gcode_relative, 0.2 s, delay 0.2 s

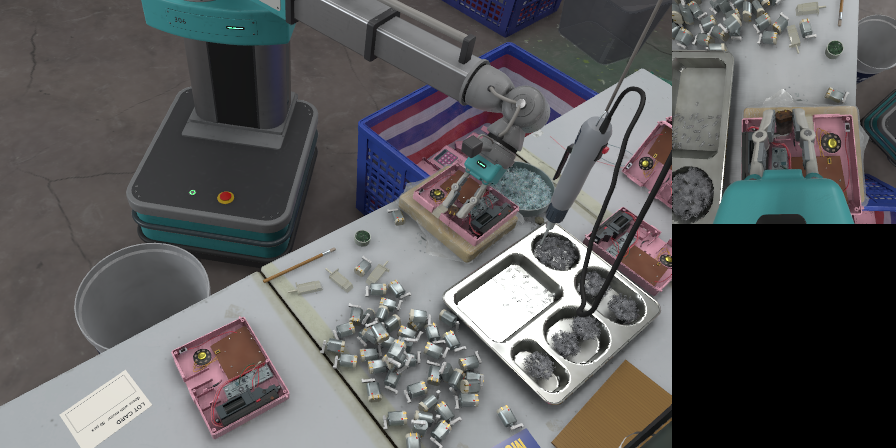R 605 620 800, 54 -42 -73, -62 -78 0, 19. Camera 1331 491 1570, -64 -7 -76, -16 99 5

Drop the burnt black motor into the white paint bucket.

G91 G1 X-0.8 Y-27.6 Z7.1 A-1.9 B-2.3 C-1.8 S9.3
